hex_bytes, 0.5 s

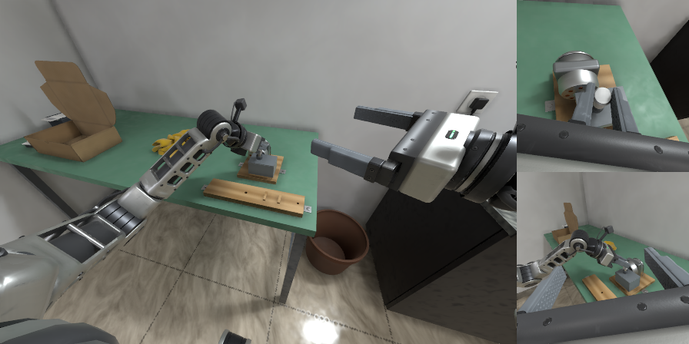R 127 109 238, -66 7 75, 73 -15 66, 110. L 4 287 500, 49 59 64, 79 0 -61, 23. Camera 411, 0 62 78, 100 0 0

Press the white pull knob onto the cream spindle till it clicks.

80080080080080080000088880678E7FA8337FCFFF
